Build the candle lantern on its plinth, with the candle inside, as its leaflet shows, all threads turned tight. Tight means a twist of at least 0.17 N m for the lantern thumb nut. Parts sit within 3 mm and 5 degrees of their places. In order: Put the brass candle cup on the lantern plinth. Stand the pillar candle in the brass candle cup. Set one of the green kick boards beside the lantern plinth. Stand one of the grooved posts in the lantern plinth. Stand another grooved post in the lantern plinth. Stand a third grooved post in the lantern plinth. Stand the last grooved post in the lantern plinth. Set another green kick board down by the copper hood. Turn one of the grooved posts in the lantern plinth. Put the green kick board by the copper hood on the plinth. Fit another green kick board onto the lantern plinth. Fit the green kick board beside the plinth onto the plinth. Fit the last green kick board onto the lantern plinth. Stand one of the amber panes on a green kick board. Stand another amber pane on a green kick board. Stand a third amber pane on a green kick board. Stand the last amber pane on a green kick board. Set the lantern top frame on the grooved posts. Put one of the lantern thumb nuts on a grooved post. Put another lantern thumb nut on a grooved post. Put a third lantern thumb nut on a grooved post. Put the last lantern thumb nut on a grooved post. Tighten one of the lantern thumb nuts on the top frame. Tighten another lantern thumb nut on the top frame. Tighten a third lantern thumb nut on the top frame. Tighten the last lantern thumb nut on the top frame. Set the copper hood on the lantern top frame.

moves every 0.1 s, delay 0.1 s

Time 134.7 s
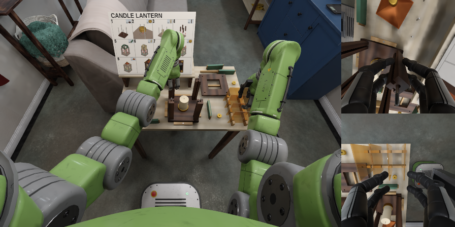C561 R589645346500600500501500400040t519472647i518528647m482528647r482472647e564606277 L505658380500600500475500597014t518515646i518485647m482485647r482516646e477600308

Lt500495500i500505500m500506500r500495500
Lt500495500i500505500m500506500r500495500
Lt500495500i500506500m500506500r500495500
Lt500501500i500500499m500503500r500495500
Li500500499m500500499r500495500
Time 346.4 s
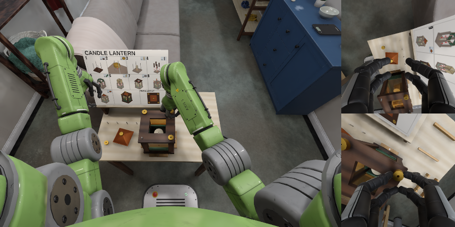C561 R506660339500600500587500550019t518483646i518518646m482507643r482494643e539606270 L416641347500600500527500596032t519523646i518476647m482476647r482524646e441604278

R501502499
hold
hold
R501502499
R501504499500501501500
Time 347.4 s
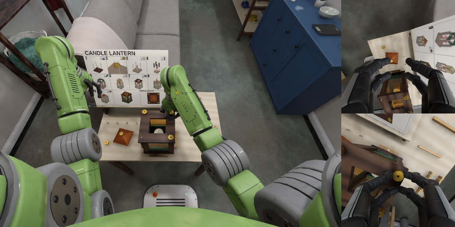C561 R505663339499600500593501537019t518483646i518518646m482507643r482494643e539609270 L416642347500600500527500596032t519523646i518476647m482476647r482524646e441604278

R493500500500556500500
R493500502500561500500
R493500503500562500500
R494500505500562500500
R496500507500562500500
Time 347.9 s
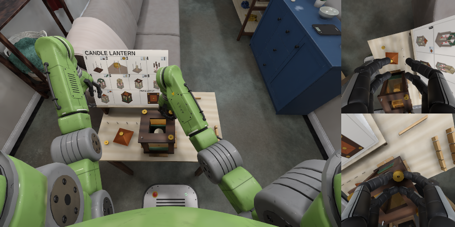C560 R501663340499600500582501443019t518483646i518518646m482507643r482494643e537614272 L416642347500600500527500596032t519523646i518476647m482476647r482524646e441604278

R498499508500562500500
R499499508500562500500
R501500508500562500500
R503500508500562500500
R505499507501562500500
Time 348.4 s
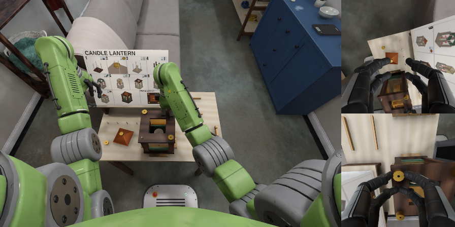C561 R500663344500600500485500401019t518484646i518519646m482507643r482494643e535619277 L416642347500600500527500596032t519523646i518476647m482476647r482524646e441604278

R507499506501562500500
R508500504500562500500
R509500503500562500500
R509499501500562500500e502503502
R510499499500562500500e503500500
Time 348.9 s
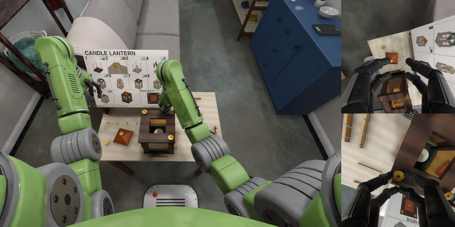C561 R503663347501600500405501469019t518484646i518519646m482507643r482494643e534623280 L416642347500600500527500596032t519523646i518476647m482476647r482524646e441604278

R509500497500562500500e504500498
R509500496500562500500e504501497
R508499494500562500500e504500496
R506499493500562500500
R504500492500562500500
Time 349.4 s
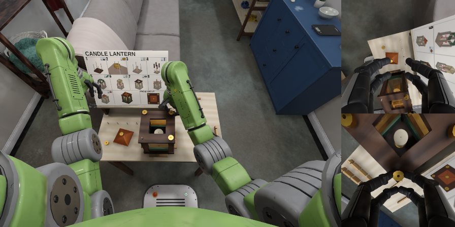C561 R507664346500600499430501572019t518483646i518518646m482507643r482494643e536625279 L416643347500600500527500596032t519523646i518476647m482476647r482524646e441605278

R503499491500562500500
R501499490500562500500
R499500491500560500500
R498500493500550500500
R499499494500537500500
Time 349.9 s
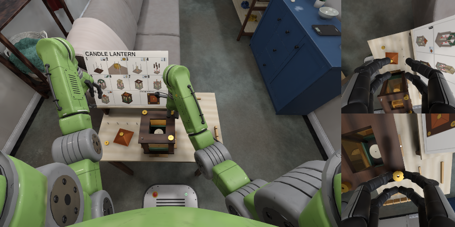C561 R508664341500600500532501595019t518483647i518518646m482507643r482494643e537630276 L416643347500600500527500596032t519523646i518476647m482476647r482524646e441605278

R499499497500520500500
hold
R501499499500501500500
hold
hold
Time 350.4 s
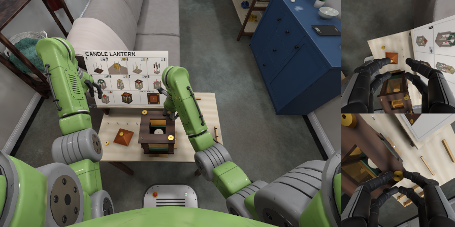C561 R507664340500600500563501578019t518483647i518518646m482507643r482494643e537630275 L416643347500600500527500596032t519523646i518476647m482476647r482524646e441605278

Rt500509496i500488496m500497498r500503498 L503504501500486500500t500502500i500499499m500498500r500502500
Rt500503499i500496499m500499500r500501500 L505509503500472500500e500509503
Rt500499500i500501500m500501500r500499500 L506513505500461500500i500499500e501508503
R501497499t500499500i500501500m500501500r500499500 L506514506501455500500e502506502
R503486499500499500500t500498500i500502500m500502500r500498500 L507514506501452500500
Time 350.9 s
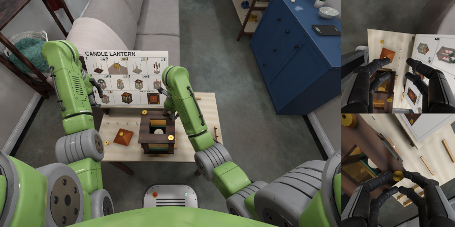C561 R507664340500600500563501578022t518481647i518519647m482508643r482493643e537629275 L417647349500600500485500599034t519525646i518475646m482474647r482525646e441607279

R508474499500498500500t500498500i500502500m500503500r500497500 L507515506500452500500
R525471500500494500500t500495500i500506500m500509501r500491501 L507515506500452500500
R543475502500490500500t500496500i500504500m500511503r500488503 L507515506500452500500
R555482504500489500500i500502500m500511503r500488503 L507515506501452500500
R560487504500488500500m500508502e520481494 L507514507501452501500
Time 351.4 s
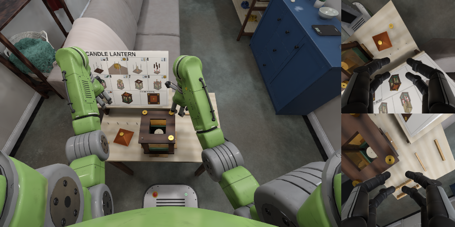C561 R519653341499600500555500584032t518476647i518524647m482517645r482483645e541619273 L420655352501600500415501553035t519525646i518474647m482474647r482526646e442615282

R562491504500488499500m500505501r500495501 L507515507500452501500
R562493504500488499500 L507515506500451500500
R561494504499488499500 L507516506500451500500
R561494504500487499500 L506515507501452500500
R562494504500487499500 L506515507501452500500
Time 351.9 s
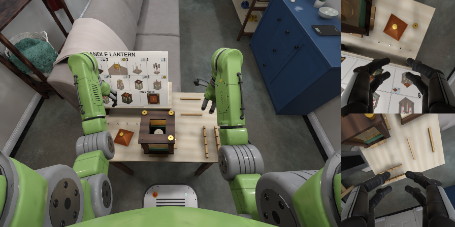C561 R550649343499600499535501594032t518476647i518524647m482523646r482477646e551612271 L423664356500600499405499469035t519525646i518474647m482474647r482526646e442625285

R562495504500488499500 L506514506501453500500
R562494504500488499500 L506512504500459500500
R559493504500488499500 L504509503500468500500
R552492503500490499500 L503505501501481500500
R541494502500492499500 L501501500
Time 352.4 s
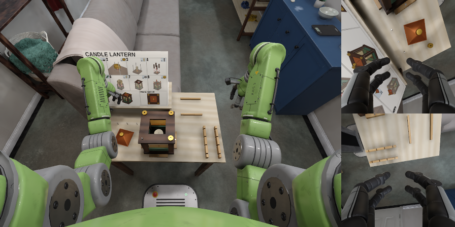C561 R581646346499600499514501599032t518476647i518524647m482523646r482477646e560607275 L426671359500600499448499415035t519525646i518475647m482474647r482526646e442630288

R524496500
R509497499501498499500
hold
hold
R499500499
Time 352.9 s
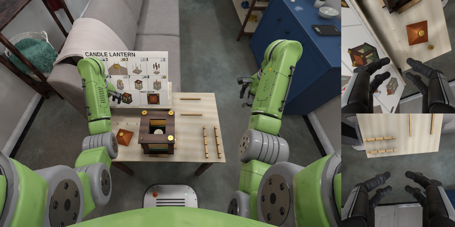C561 R590645346500600500508500600032t518476647i518524647m482523646r482477646e564605277 L426671360499600500450500413035t519525646i518475647m482474647r482526646e443631287

hold
B497502500
B487506500
B473513500
B460519501
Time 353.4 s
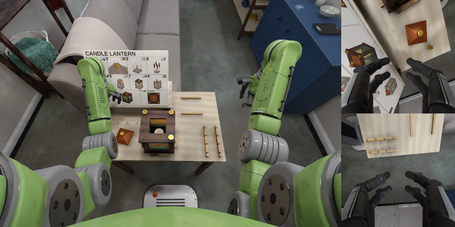C561 R589646345500600499508501600032t518476647i518524647m482523646r482477646e564605276 L425671358499600500450499413035t519525646i518474647m482474647r482526646e442631286

B451523501
B447525501
B447525500
B452523500
B462518500
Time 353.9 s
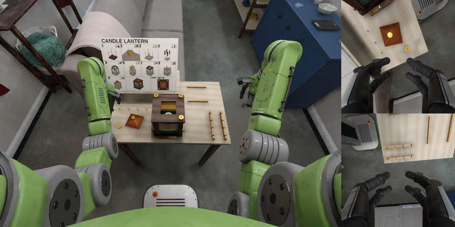C560 R590644347500600500508500600032t518476647i518524647m482523646r482477646e566605281 L426671360500600501450501413035t519525646i518475647m482474647r482526646e445631292

B475512500
hold
hold
hold
hold
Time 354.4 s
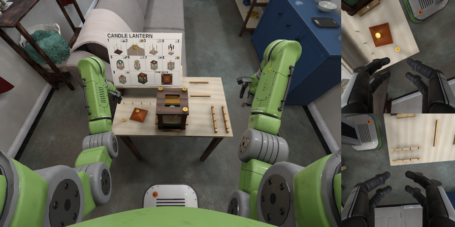C560 R590645347500600500508500600032t518476647i518524647m482523646r482477646e565605278 L426671360500600500450500413035t519525646i518475647m482474647r482526646e443631288

hold
hold
hold
hold
hold
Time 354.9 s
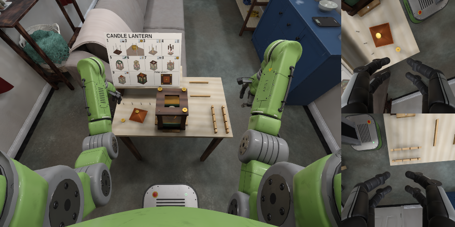C560 R590644346500600500508500600032t518476647i518524647m482523646r482477646e565605277 L426671360500600500450500413035t519525646i518475647m482474647r482526646e443631288

hold
hold
L500511499
L500524497
L500536497
